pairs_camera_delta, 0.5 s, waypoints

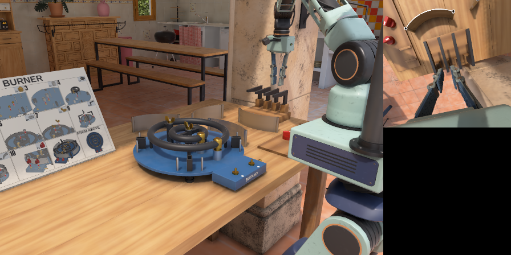R 365 -202 1428, 1 94 35, -72 -24 66, 22. Base. Camera 462, 0 -94 -34

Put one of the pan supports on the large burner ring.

position x=-1 y=+33 z=+11 rotation rx=+0.4 ry=-0.1 rz=-0.7 | base forward=+0 left=+0 turn_left=+0.0
